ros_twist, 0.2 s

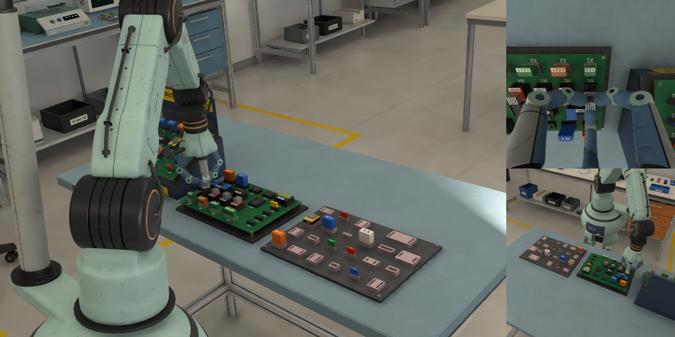R 413 327 44, -1 0 -100, 50 87 -1, 12, tips 0 -14 132, 12 6 132, -13 7 131. Base. Camera -464 -789 740, 62 66 -43, 69 -71 -9

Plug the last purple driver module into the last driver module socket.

twist: {linear: {x: 0.000, y: -0.002, z: -0.003}, angular: {x: 0.02, y: -0.02, z: 0.00}}
gripper: {position: 0.000}
thumb: {thumb_x: 0.000, thumb_y: 0.000, thumb_z: 0.000}
index: {index_x: 0.000, index_y: 0.000, index_z: 0.000}
middle: {middle_x: 0.000, middle_y: 0.000, middle_z: 0.000}
cmd_vel: {linear: {x: 0.000, y: 0.000}, angular: {z: 0.00}}
